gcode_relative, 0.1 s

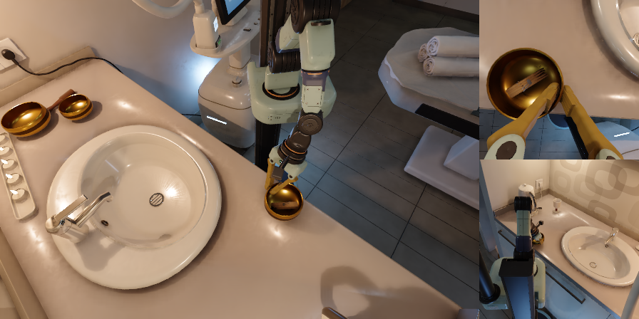R 354 -64 944, 24 -34 -91, -78 -62 2, 2. Camera 631 -148 1518, -55 0 -84, 7 100 -5

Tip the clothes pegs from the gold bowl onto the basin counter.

G91 G1 X0.0 Y0.0 Z0.0 A0.0 B0.0 C0.0 S0.0
